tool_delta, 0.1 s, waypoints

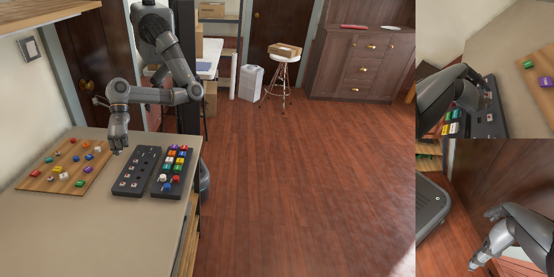R -395 900 1676, 23 97 8, -90 25 -35, 96, tips 17 -13 122, 29 106 123, 6 107 125, -18 107 121. L -323 560 713, 0 100 0, -13 0 99, 3, tips 15 -32 123, 25 -59 125, 6 -44 65, -13 -41 58. Base. Camera 1468, 0 58 82, 100 -1 0

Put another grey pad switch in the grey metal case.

R500500500 L480479503501500498497t503489497i499510496m500500499r500499499 B500500500
